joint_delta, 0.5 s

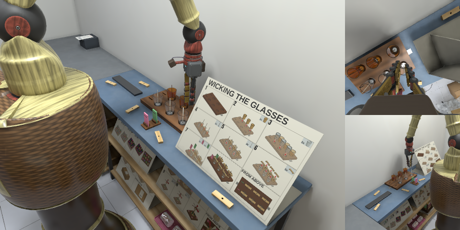R joints 29 22 41 90 0 26 12, 493 -260 131, 0 0 -100, -67 -75 0, 14. Torso joints 363. Camera -273 -730 666, 66 49 -57, 60 -80 1

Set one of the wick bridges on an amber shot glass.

R502522488472498518721500
